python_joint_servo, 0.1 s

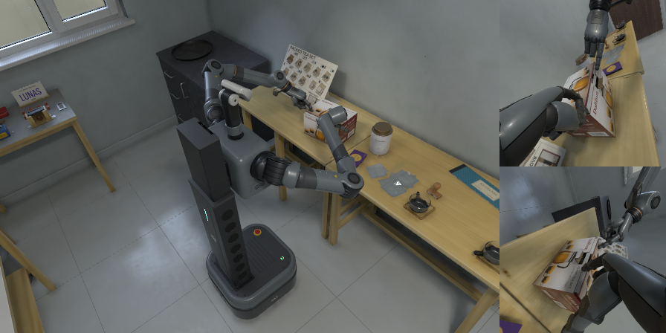R joints 53 52 -46 116 61 -58 -35, 614 -43 915, 62 -6 -78, 0 100 -7, 71, tips 17 -13 122, 29 105 124, 6 44 75, -13 40 67. L joints 106 83 -126 98 -22 29 115, 592 209 901, 7 -10 -99, -62 78 -13, 0, tips 35 -77 95, 30 -110 121, 6 -40 65, -13 -37 59. Torso joints 531. Base. Camera -489 -1003 2055, 36 62 -69, 80 -59 -11
right.servo_j([0.920, 0.914, -0.809, 2.031, 1.056, -1.014, -0.607])
right.gripper.move(0.071)
right.move_thumb(0.017, -0.013, 0.122)
right.move_index(0.029, 0.105, 0.124)
right.move_middle(0.006, 0.044, 0.075)
right.move_ring(-0.013, 0.040, 0.067)
left.servo_j([1.856, 1.454, -2.197, 1.702, -0.385, 0.513, 2.006])
left.gripper.move(0.000)
left.move_thumb(0.035, -0.077, 0.095)
left.move_index(0.030, -0.110, 0.121)
left.move_middle(0.006, -0.040, 0.065)
left.move_ring(-0.013, -0.037, 0.059)
torso.move(0.531)
base.move(0.000, 0.000, 0.000)

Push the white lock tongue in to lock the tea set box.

right.servo_j([0.905, 0.926, -0.807, 2.064, 1.042, -1.017, -0.587])
right.move_thumb(0.018, -0.012, 0.122)
right.move_index(0.029, 0.104, 0.124)
right.move_middle(0.006, 0.043, 0.075)
right.move_ring(-0.013, 0.040, 0.066)
left.servo_j([1.855, 1.453, -2.199, 1.706, -0.388, 0.509, 2.006])
left.move_index(0.030, -0.109, 0.121)
left.move_middle(0.006, -0.040, 0.064)
